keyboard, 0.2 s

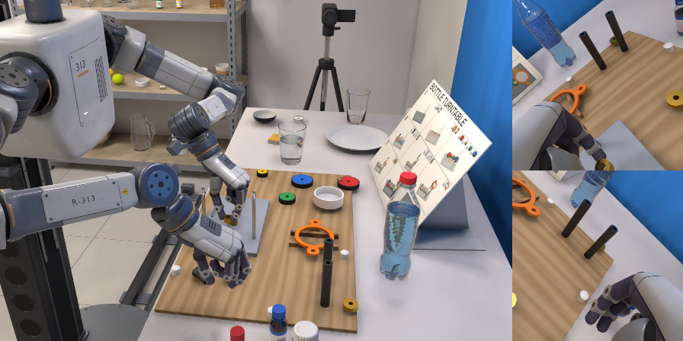R -62 587 710, 0 100 0, 100 0 0, 22, tips 15 29 124, 24 66 125, 6 66 125, -10 40 66, -21 39 60. L -62 611 954, -4 99 -13, -94 0 35, 4, tips 15 -33 124, 16 -59 125, 6 -45 63, -10 -42 56, -22 -42 51. Camera 689, 0 46 89, 100 0 0

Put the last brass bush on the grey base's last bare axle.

L> f4 x4
